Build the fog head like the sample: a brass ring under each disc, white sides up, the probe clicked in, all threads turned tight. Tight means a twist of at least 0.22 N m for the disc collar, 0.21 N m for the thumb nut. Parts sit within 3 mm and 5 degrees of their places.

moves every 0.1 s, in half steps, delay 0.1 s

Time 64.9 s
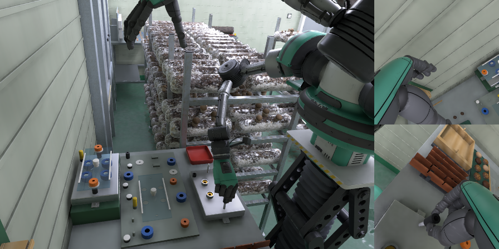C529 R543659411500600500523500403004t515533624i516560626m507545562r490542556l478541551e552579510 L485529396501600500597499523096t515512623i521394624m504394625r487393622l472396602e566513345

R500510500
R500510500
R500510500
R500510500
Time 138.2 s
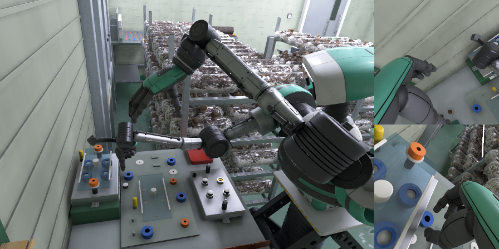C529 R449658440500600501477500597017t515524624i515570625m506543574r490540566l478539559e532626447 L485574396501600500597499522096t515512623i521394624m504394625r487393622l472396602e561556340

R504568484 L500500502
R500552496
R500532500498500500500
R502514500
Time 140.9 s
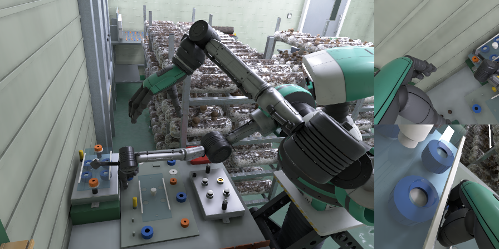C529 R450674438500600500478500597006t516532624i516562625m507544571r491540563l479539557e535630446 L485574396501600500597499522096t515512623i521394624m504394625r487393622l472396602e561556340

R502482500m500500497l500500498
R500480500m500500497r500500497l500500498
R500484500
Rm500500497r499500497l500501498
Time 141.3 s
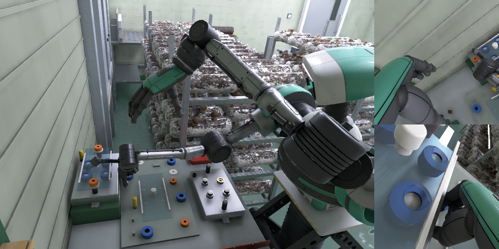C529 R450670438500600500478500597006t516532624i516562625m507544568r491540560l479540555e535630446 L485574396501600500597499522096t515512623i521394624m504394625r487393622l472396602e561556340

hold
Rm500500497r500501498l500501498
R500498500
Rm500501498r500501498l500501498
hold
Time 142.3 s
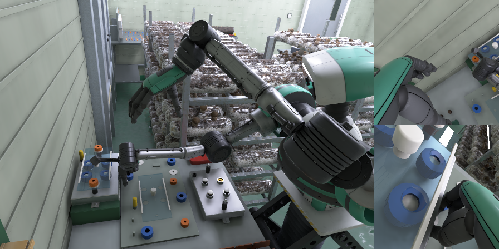C529 R451670438500600500478500597006t516532624i516562625m507545563r490543556l478542551e535630446 L485574396501600500597499522096t515512623i521394624m504394625r487393622l472396602e561556340

hold
R500496500 L502496500
R500486500e502484496 L502486500e504488500
R500472500500500502500e505466495 L502472500e506474503
R500458500e507448493 L504460500500500502500e509460505
R504452500e505440493 L506452501e509454507
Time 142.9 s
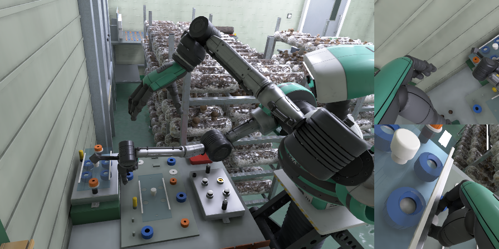C529 R450666438500600500478500597006t516532624i516562625m507545563r490543556l478542551e535624446 L485570396500600500597499522096t515512623i521394624m504394625r487393622l472396602e563551341

R502444500e503434494 L504446500e511450511
R500446500e503434494 L500446500e509452511
R500454500e503436494 L498454502e507456509
R500456500e502436496 L498456500e507454507
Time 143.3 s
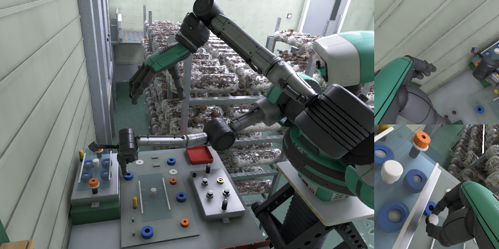C529 R451654438500600500478500597006t516532624i516562625m507545563r490543556l478542551e536610444 L486559396500600500597500523096t515512623i521394624m504394625r487393622l472396602e565541343

R500454500e502436496 L498456500e507454507
R500456500e502438496 L500456500e505456507
R502460500e502440496 L502460500e505458505
R500460500e502438498 L500460500e506456503
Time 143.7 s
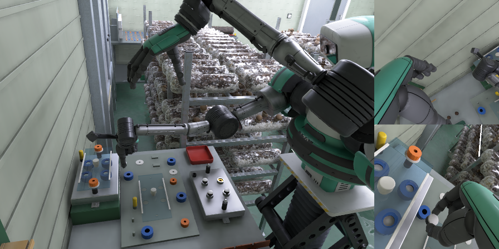C529 R451644438500600500478500597006t516532624i516562625m507545563r490543556l478542551e537597444 L486549396500600500597500522096t515512623i521394624m504394625r487393622l472396602e566532344

R500456500e500436498 L498456500e505454505
R500458500e500436496 L498458500e503456504
R500458500e500438496 L500458500e504456502
R500458500e500438496 L500460500e502458502
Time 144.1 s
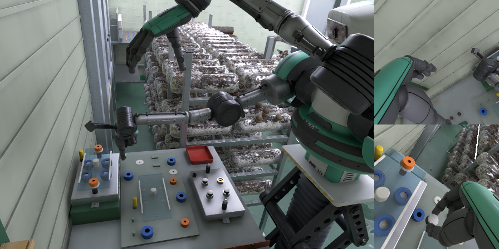C529 R450637438500600500478500597006t516532624i516562625m507545563r490543556l478542551e537584443 L486541396500600500597500522096t515512623i521394624m504394625r487393622l472396602e567522345

R502456500e500438498 L500456500e502456502
R502458498e498436498 L500458500e502454502
R500464500e498434498 L500462500500500498500e502456498
R500474500500500500500t502511497e499442496 L500474500e500466496
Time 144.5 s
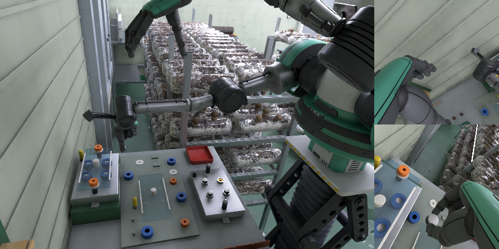C529 R450627438500600500478500597006t516532624i516562625m507545563r490543556l478542551e537571443 L486532396500600500597500522096t515512623i521394624m504394625r487393622l472396602e567513345

R502486500e498468498 L500486500e502480498
Re500494500 Le500498500
hold
R498498500
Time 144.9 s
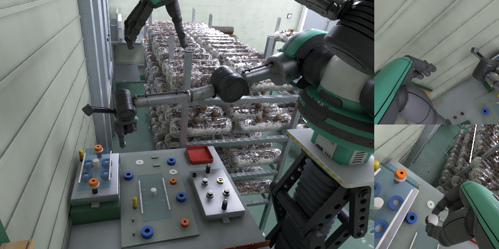C529 R451625438500600500478500598006t516532624i516562625m507545563r490543556l478542551e537567442 L485530396501600500597499522096t515512623i521394624m504394625r487393622l472396602e567511345

L500496500
hold
R502496502500496500500
R510496501500486500500
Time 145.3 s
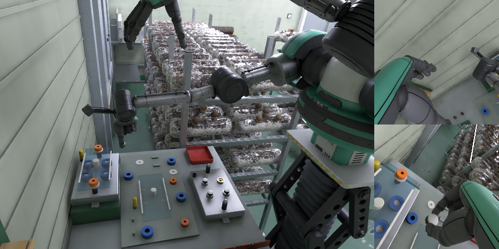C529 R450625438500600500477500597006t516532624i516562625m507545563r490543556l478542551e537569443 L485529396501600500597499522096t515512623i521394624m504394625r487393622l472396602e567511345

R518498502500480500500e526592532
R524500503500476500500e528584534
R538506503500470500500e539590541
R558514505500464500500
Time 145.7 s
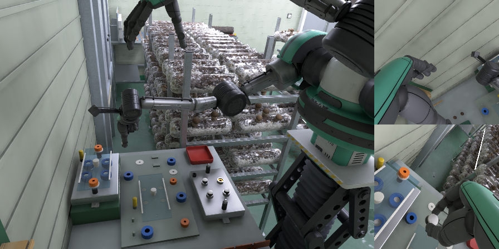C529 R455625438500600500460500592006t516532624i516562625m507545563r490543556l478542551e543587450 L485529396501600500597499522096t515512623i521394624m504394625r487393622l472396602e567511345

R582524508502460500500
R596528510500458500500
R604532509500460500500
R604536509500464500500
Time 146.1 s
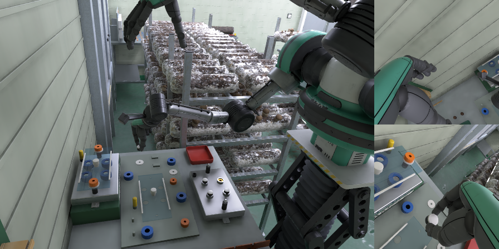C529 R474631440500600500436500577006t516532624i516562625m507545563r490543556l478542551e561608462 L485529396501600500597499522096t515512623i521394624m504394625r487393622l472396602e567511345

R604538509500468500500
R602538509500474498500
R599540510500480498500
R599540510500484500500
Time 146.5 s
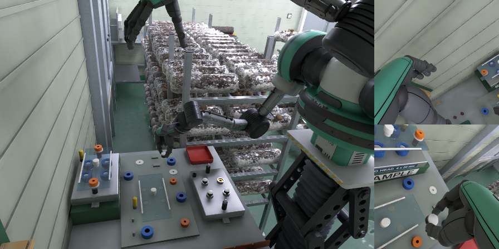C529 R492638441500600500423500564006t516532624i516562625m507545563r490543556l478542551e580618474 L485529396501600500597499522096t515512623i521394624m504394625r487393622l472396602e567511345

R599542510500488500500
R602542509500490498500
R600542508500492498500
R600542508
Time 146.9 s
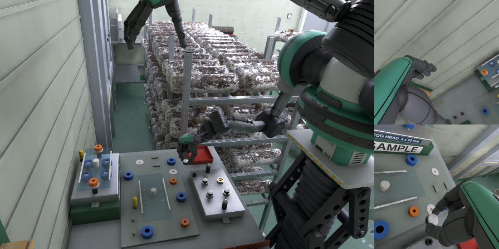C529 R514647443500600500417500556006t516532624i516562625m507545563r490543556l478542551e600620484 L485529396501600500597499522096t515512623i521394624m504394625r487393622l472396602e567511345

R597544510500496500500
R596544510500496500500
R588542507
R574536505500498498500e552474533
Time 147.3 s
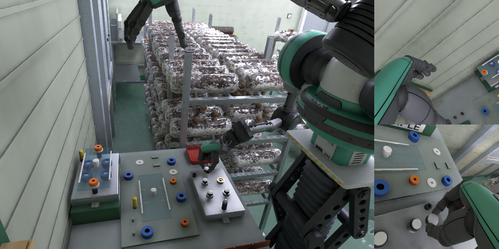C529 R534656445499600500416499554006t516532624i516562625m507545563r490543556l478542551e618616492 L485529396501600500597499522096t515512623i521394624m504394625r487393622l472396602e567511345

R554530505
R534524504
R518516502
hold
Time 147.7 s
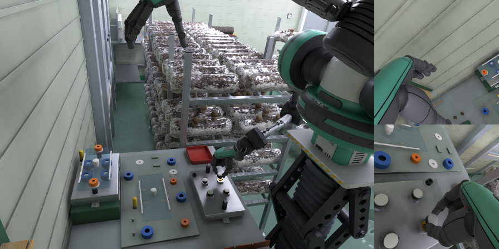C529 R544662446500600500415500553006t516532624i516562625m507545563r490543556l478542551e624612496 L485529396501600500597499522096t515512623i521394624m504394625r487393622l472396602e567511345

hold
hold
R500500500
R502504500
R502506498
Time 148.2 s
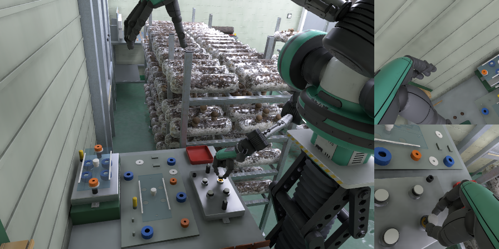C529 R545663446500600500415500553006t516532624i516562625m507545563r490543556l478542551e624612496 L485529396501600500597499522096t515512623i521394624m504394625r487393622l472396602e567511345

R502508498
R500508500
R500508500
R500506500
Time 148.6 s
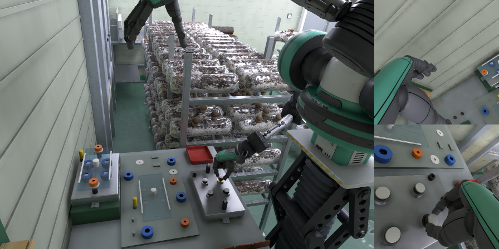C529 R545665446500600500415500553006t516532624i516562625m507545563r490543556l478542551e624612496 L485529396501600500597499522096t515512623i521394624m504394625r487393622l472396602e567511345

R500504500
R500504500
R500504500
R500504500
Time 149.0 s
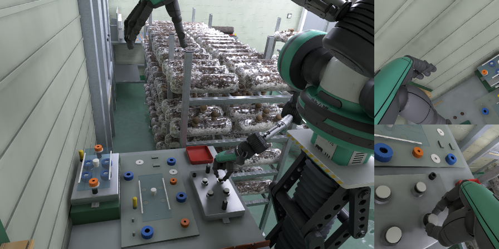C529 R545666446500600500415500553006t516532624i516562625m507545563r490543556l478542551e624612496 L485529396501600500597499522096t515512623i521394624m504394625r487393622l472396602e567511345

hold
R500502500
R500504500
R500504500
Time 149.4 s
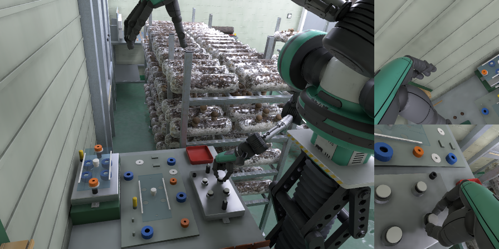C529 R545666446500600500415500553006t516532624i516562625m507545563r490543556l478542551e624612496 L486529396501600500597499522096t515512623i521394624m504394625r487393622l472396602e567511345

R502506500
R502508500
R500500500t500511497
hold
hold
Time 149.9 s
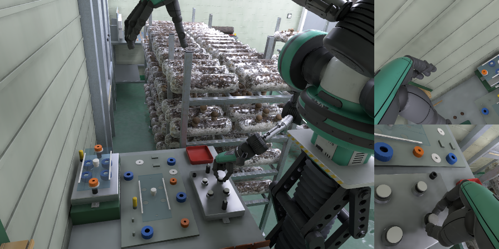C529 R545666446500600500415500553006t516532624i516562625m507545563r490543556l478542551e624612496 L486529396501600500597499522096t515512623i521394624m504394625r487393622l472396602e567511345

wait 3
Rt500510497
R502500500t500505499i500495499
Rt500499500i500501500
hold
Rt500498500i500501500
Rt500498500i500502500
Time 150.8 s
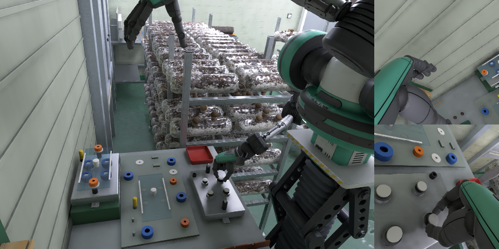C529 R545666446500600500415500553011t516529624i516565625m507545563r490543556l478542551e624612496 L485529396501600500597499522096t515512623i521394624m504394625r487393622l472396602e567511345

Rt500497500i500503500
hold
Rt500498500m500499505r500499502l500499501
Rm500499506r500498506l501498505
Rm500500507r500499504l500499504
R496490498500494500500m499500506r500499507l500499503
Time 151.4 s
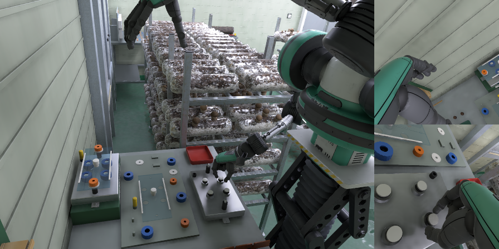C529 R545666446500600500415500553013t516527624i516567625m507544569r490541560l478540555e624612496 L485529396501600500597499522096t515512623i521394624m504394625r487393622l472396602e567511345

R492478497500488500500i499500500m499500505l500500502
R477472491500482502500t499499500r500499505
R456472482500478502500m500500502l501500502
R431476471500476500500
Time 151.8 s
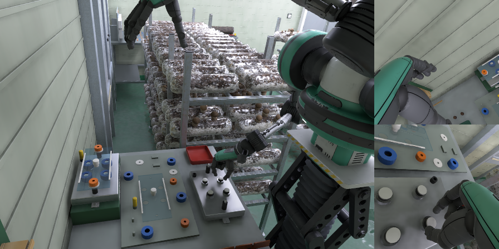C529 R542662445500600500411500545014t515527624i515567626m506543573r490540565l478540557e620613497 L486529396501600500597499522096t515512623i521394624m504394625r487393622l472396602e567511345

R414480463500476500500l500500502
R403486458500480500500e415524469
R401490457500484500500
R400492459500488500500l500500501
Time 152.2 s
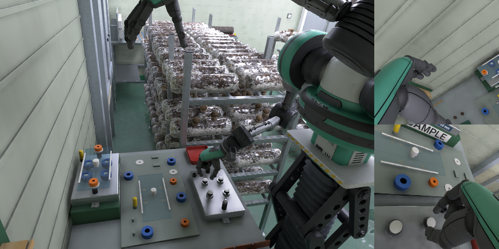C529 R521659436500600501404500529014t515526624i515567626m506543574r490540566l478540559e603617491 L485529396501600500597499522096t515512623i521394624m504394625r487393622l472396602e567511345

R402494460498490502500l501499501
R403496458498492502500
R403498458500494502500
R401500457500496502500
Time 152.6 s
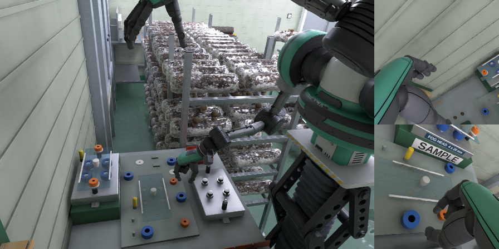C529 R503658429500600500403500524014t515526624i515567626m506543574r490540566l479539560e587619480 L485529396501600500597499522096t515512623i521394624m504394625r487393622l472396602e567511345

R401502457500496502500e418482447
R401502457e410470459
R403504458498498500500e401456469
R410506463e411452469
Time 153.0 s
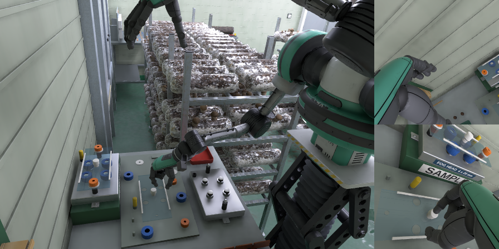C529 R479659419501600500402500521014t515526624i515567626m506543574r490540566l479539560e568613470 L485529396501600500597499522096t515512623i521394624m504394625r487393622l472396602e567511345

R421508470500500502500e433458459
R439510474
R458512481
R477510489
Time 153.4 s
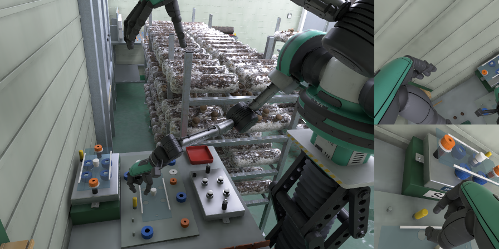C529 R466661413500600500402500521014t515526624i515567626m506543574r490540566l479539560e557605462 L485529396501600500597499522096t515512623i521394624m504394625r487393622l472396602e567511345

hold
hold
R500500502
hold
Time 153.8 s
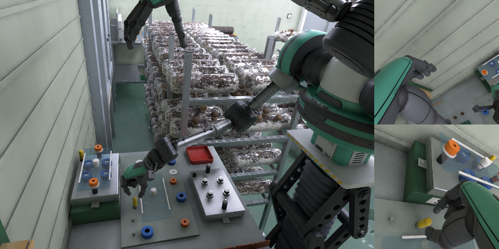C529 R465661413500600500402500521014t515526624i515567626m506543574r490540566l479539560e556604461 L485529396501600500597499522096t515512623i521394624m504394625r487393622l472396602e567511345

R500502500t500502500i500497500
R500516498500504500500t501504499i501495499r500500499
R502528498500506500500t500502500i500498500r499500500
R502528500500506500500t500503499i500496499
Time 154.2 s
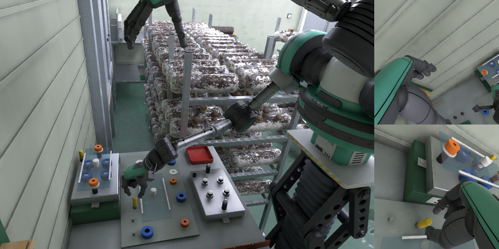C529 R465664413500600500403500523010t515529624i516564625m506543574r490540566l479539560e556604459 L485529396501600500597499522096t515512623i521394624m504394625r487393622l472396602e567511345

R500524502t501506499i501493499m500500498r500501498l500501498
R500514500t500501500i500499500m500500501r500501500l500501500
Rt500498501i500503501m500500501
Ri499505501r500500501l500499501
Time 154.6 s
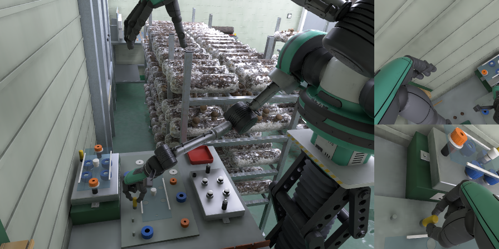C529 R465668413500600500403500524007t515531624i516562625m506543574r490541566l479540559e556604458 L485529396501600500597499522096t515512623i521394624m504394625r487393622l472396602e567511345

hold
Rt500503500i500496500
Rt500505500i500494500
Rt500505500
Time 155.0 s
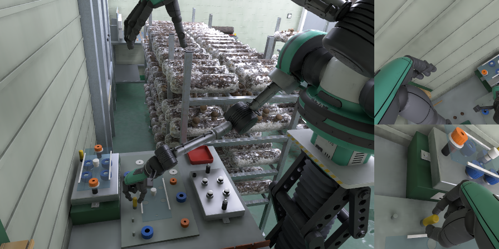C529 R465668413500600500403500524006t515532624i516561626m506543574r490541566l479539560e556604458 L485529396501600500597499522096t515512623i521394624m504394625r487393622l472396602e567511345

Rt500504500i501494500
Rt500503499i501495498
Rt501511496i502488495m500500497r500500498l500501498
Rt502518493i503482492r500500497l501500497
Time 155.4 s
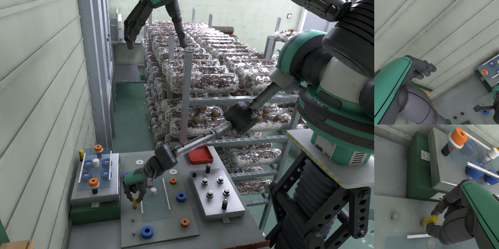C529 R465668413500600500403500524003t515533624i516558625m506543574r490541565l478539559e556604458 L485529396501600500597499522096t515512623i521394624m504394625r487393622l472396602e567511345

Rt502520493i503482493m500500497l501501497
R500496500m500500497r500500497l501501497
R500482500498502500500m500500497r500500497
R504468502498504500500m500500497l500500498
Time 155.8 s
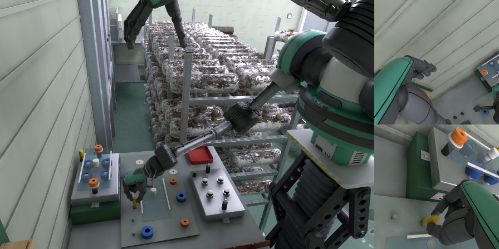C529 R465665413500600499403500525002t515534624i516558625m506544569r490541561l479540555e556604458 L485529396501600500597499522096t515512623i521394624m504394625r487393622l472396602e567511345

R520460517500504500500m500500497r500500497l500500498
R540458531502504500500e521520555
R566466551500506498500m500500497r500501497l500501498e537528577
R585474563500508498500e554532585
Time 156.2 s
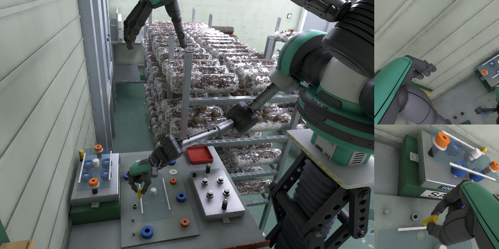C529 R474658420500600500404500529002t515534624i516558625m506544566r490541558l479541553e561608468 L485529396501600500597499522096t515512623i521394624m504394625r487393622l472396602e567511345

R596482572500508498500m500500497r500501498l500501498
R598486573500508498500
R596492572500508498500
R596496572500510498500m500501498r499501499l500501499
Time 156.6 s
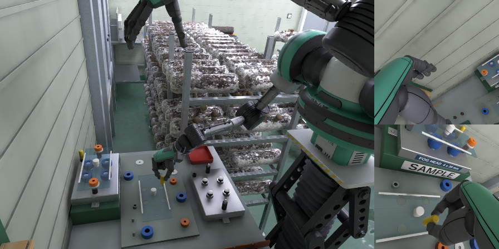C529 R492655433500600499406500534002t515534624i516558625m506544564r490542557l478541551e576614486 L485529396501600500597499522096t515512623i521394624m504394625r487393622l472396602e567511345

R596500572500510498500e574496582
R594502570500508498500e573486580
R583506563502506498500e566480569
R570508553502506498500e558480556
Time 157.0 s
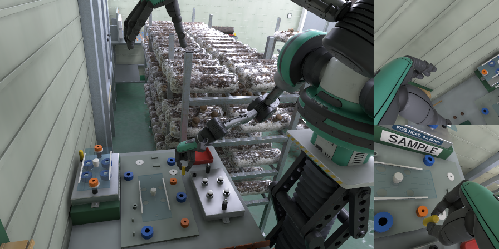C529 R512655449500600500408500539002t515534624i516558625m507545563r490542556l478542551e591611502 L486529396501600500597499522096t515512623i521394624m504394625r487393622l472396602e567511345

R552512539500506498500
R533512524
R517506512
hold
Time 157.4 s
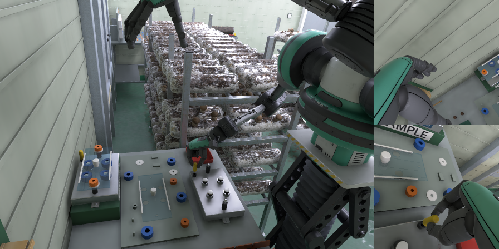C529 R518657453500600499409500541002t515534624i516558625m507545563r490542556l478542551e598609508 L486529396501600500597499522096t515512623i521394624m504394625r487393622l472396602e567511345

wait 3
R500500500
R500502500
R498506500
R498506502502500502500
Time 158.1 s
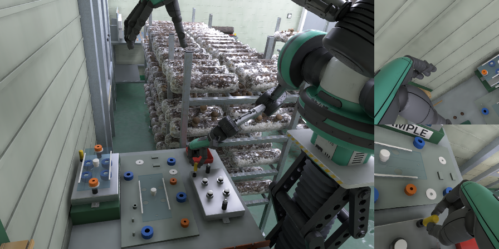C529 R518658453501600500409501541002t515534624i516558625m507545563r490542556l478542551e598609508 L485529396501600500597499522096t515512623i521394624m504394625r487393622l472396602e567511345

R498506502
R500506502
R500508500
R500506500
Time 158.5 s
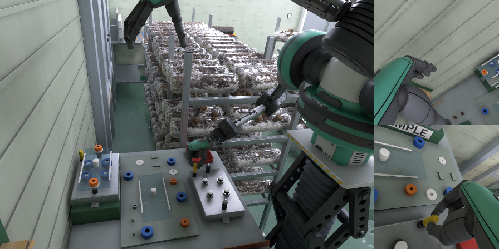C529 R518659454499600500409499541002t515534624i516558625m507545563r490542556l478542551e598609508 L485529396501600500597499522096t515512623i521394624m504394625r487393622l472396602e567511345

R500506498
R500506500
R500506500
hold
